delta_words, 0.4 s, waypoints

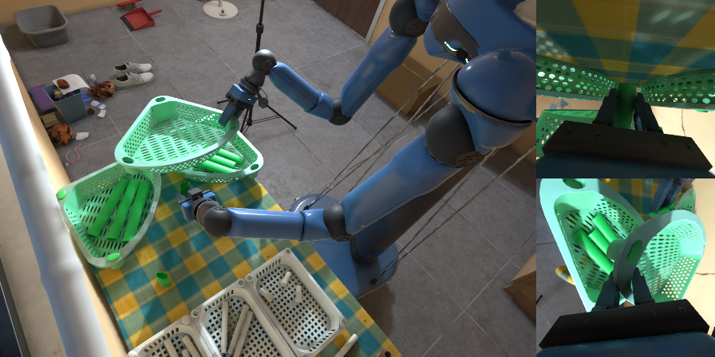R -42 767 763, -47 77 -43, -56 -63 -53, 25. L -143 853 525, -49 57 66, -83 -7 -55, 31. Base. Camera 922, 10 81 58, 99 -13 0

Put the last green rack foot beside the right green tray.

R right 0 tipaway 0 close 25 L left 1 down 25 away 2 tipaway 3 ccw 1 tipright 2 close 2 B500500500
